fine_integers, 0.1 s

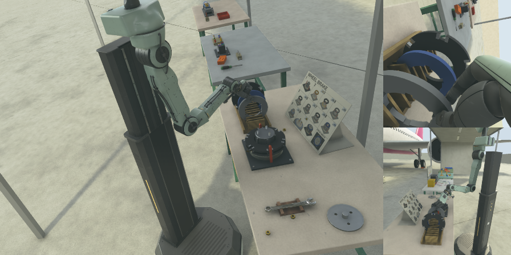R 131 591 199, 44 47 -77, -71 71 3, 0, tips 20 44 148, 22 69 150, 8 52 80, -13 49 72. Base. Camera 1037 -761 1156, -61 56 -56, 75 63 -19
13138,59114,19932,-9389,22962,3781,0,2017,4418,14843,2201,6855,15007,800,5232,8019,-1349,4927,7158,0,0,0

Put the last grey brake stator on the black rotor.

13288,58879,23417,-9286,22997,3742,0,2380,7588,13409,2784,3814,13546,798,5226,7731,-1345,4956,6963,-1,-1,1
